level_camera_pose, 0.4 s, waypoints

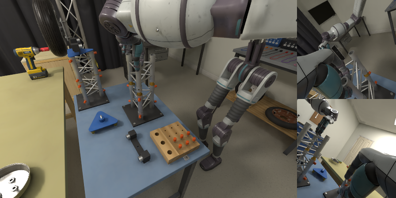R -166 310 977, -23 82 -52, -33 -57 -75, 12, tips 21 36 154, 23 81 155, 9 55 93. L -48 240 579, 2 99 14, -8 14 -99, 18, tips 21 -38 153, 33 -76 155, 8 -77 155. Base. Camera 1283, 0 60 80, 100 1 0
R458577494477582448467443425012t500500500i500500500m500500500 L488560395502599514492514401018t500500500i500500500m500500500 B500500500

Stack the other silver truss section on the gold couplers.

R459577494477582448467443425011 L488563395502599515492515401003t501477493i497516494m500515492
